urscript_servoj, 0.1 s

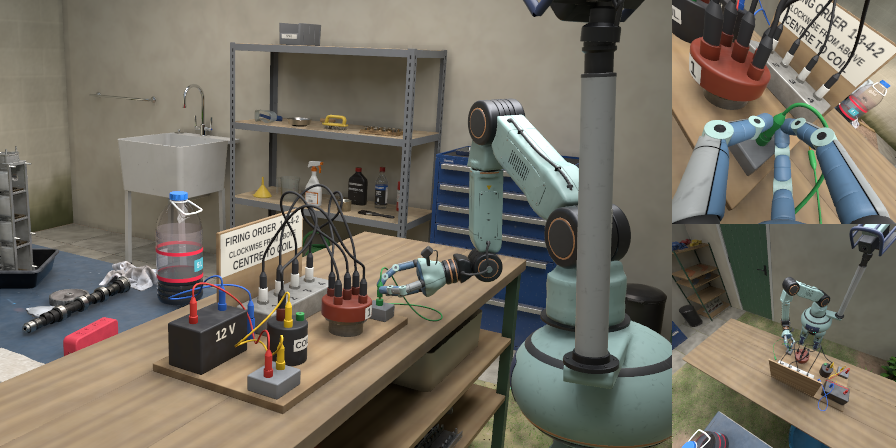R joints 41 51 126 108 80 -92, 460 -111 933, 82 51 -24, 53 -85 2, 6, tips 0 -22 146, 4 1 147, -6 1 147. Torso joints 311. Base. Camera -240 1413 1491, 47 -85 -24, -87 -49 3
servoj([0.7089, 0.8975, 2.2043, 1.8787, 1.3885, -1.6051])
rq_move(244)
set_thumb([0.000, -0.022, 0.146])
set_index([0.004, 0.001, 0.147])
set_middle([-0.006, 0.001, 0.147])
set_torso([0.311])
set_base([0.000, 0.000, 0.0000])

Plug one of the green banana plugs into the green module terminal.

servoj([0.7072, 0.9046, 2.2009, 1.8821, 1.3871, -1.6086])
rq_move(222)
set_thumb([0.000, -0.005, 0.138])
set_index([-0.021, -0.012, 0.127])
set_middle([0.020, -0.012, 0.127])
